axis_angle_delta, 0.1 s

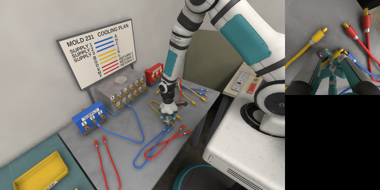R 425 -8 17, -13 4 -99, 22 98 1, 14, tips 0 -13 147, -13 4 119, 10 14 150, -8 13 148, 20 7 92. Base. Camera 140 459 678, 57 -53 -63, -73 -68 -9

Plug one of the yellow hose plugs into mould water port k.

position: -0.2 0.0 -0.2; rotation: -0.43 0.90 0.02 0.1; gripper: 0.0; thumb: 0.0 2.4 -1.4; index: -0.2 0.1 -0.3; middle: -1.0 -1.4 -1.0; ring: 0.9 -1.3 -0.9; little: 0.0 0.0 0.2
base: 0.0 0.0 0.0
